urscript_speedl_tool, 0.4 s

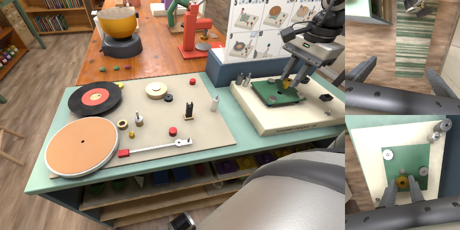R 355 280 398, 0 100 0, -31 0 95, 27. L -430 180 -52, 0 100 0, 3 0 -100, 110. Base. Head -32 48. Camera 391, 0 74 67, 100 0 0

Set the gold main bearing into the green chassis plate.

speedl(in_tool([0.019, 0.000, 0.057, 0.00, 0.00, 0.00]), a=5) # right
rq_move(255) # right
speedl(in_tool([0.000, 0.000, 0.000, 0.00, 0.00, 0.00]), a=5) # left
rq_move(0) # left
set_base([0.000, 0.000, 0.000])
set_head([0.00, 0.00])
